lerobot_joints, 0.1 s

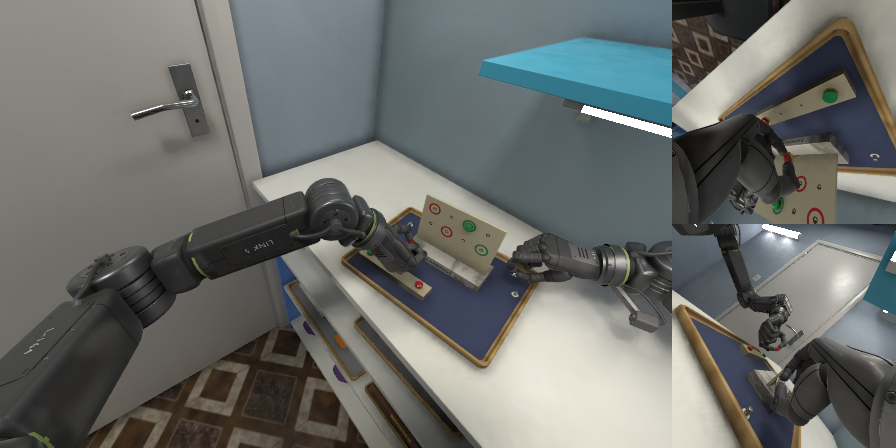R joints 30 65 -31 89 -34 65 89, 494 -263 48, 24 63 -74, 8 75 66, 0, tips 15 29 91, 16 46 92, 6 36 57, -8 34 51, -18 34 46. L joints 67 24 -69 102 -104 55 47, 526 -100 70, 66 -71 -23, 59 30 75, 4, tips 15 -26 90, 16 -49 92, 5 -37 57, -8 -34 51, -18 -34 46. Torso joints 551. Base. Camera 137 7 449, 75 7 -66, 10 -100 0
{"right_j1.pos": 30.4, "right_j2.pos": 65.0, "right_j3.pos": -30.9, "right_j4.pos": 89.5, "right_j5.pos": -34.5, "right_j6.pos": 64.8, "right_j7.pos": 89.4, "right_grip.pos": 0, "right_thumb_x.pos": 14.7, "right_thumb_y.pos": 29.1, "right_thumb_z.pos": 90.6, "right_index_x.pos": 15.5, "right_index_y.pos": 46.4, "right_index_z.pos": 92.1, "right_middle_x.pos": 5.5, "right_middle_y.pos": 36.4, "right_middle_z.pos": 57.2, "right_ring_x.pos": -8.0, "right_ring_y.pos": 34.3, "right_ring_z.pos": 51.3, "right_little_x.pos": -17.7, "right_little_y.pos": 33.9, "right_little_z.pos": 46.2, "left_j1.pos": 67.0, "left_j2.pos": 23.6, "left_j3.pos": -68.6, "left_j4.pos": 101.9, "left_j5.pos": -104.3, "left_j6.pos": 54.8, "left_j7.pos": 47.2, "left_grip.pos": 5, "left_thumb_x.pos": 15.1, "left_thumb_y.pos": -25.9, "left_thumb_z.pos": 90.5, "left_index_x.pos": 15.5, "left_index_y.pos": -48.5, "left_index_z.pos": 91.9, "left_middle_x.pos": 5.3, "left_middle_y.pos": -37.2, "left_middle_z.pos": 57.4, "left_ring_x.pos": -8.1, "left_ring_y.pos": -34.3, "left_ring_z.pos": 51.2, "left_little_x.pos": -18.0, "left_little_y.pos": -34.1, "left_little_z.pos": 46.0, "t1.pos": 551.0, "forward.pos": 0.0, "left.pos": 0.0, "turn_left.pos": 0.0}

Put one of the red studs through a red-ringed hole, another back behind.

{"right_j1.pos": 33.8, "right_j2.pos": 61.8, "right_j3.pos": -33.1, "right_j4.pos": 85.0, "right_j5.pos": -33.9, "right_j6.pos": 65.6, "right_j7.pos": 95.6, "right_grip.pos": 0, "right_thumb_x.pos": 15.1, "right_thumb_y.pos": 32.4, "right_thumb_z.pos": 89.0, "right_index_x.pos": 16.7, "right_index_y.pos": 42.9, "right_index_z.pos": 90.7, "right_middle_x.pos": 5.5, "right_middle_y.pos": 36.4, "right_middle_z.pos": 57.7, "right_ring_x.pos": -8.1, "right_ring_y.pos": 34.3, "right_ring_z.pos": 52.0, "right_little_x.pos": -17.5, "right_little_y.pos": 34.0, "right_little_z.pos": 46.2, "left_j1.pos": 68.8, "left_j2.pos": 22.7, "left_j3.pos": -70.1, "left_j4.pos": 100.4, "left_j5.pos": -102.8, "left_j6.pos": 55.9, "left_j7.pos": 35.6, "left_grip.pos": 0, "left_thumb_x.pos": 15.5, "left_thumb_y.pos": -28.8, "left_thumb_z.pos": 89.5, "left_index_x.pos": 16.2, "left_index_y.pos": -46.5, "left_index_z.pos": 90.8, "left_middle_x.pos": 5.3, "left_middle_y.pos": -37.2, "left_middle_z.pos": 57.3, "left_ring_x.pos": -8.1, "left_ring_y.pos": -34.4, "left_ring_z.pos": 51.2, "left_little_x.pos": -17.8, "left_little_y.pos": -34.1, "left_little_z.pos": 45.8, "t1.pos": 551.0, "forward.pos": 0.0, "left.pos": 0.2, "turn_left.pos": 0.0}
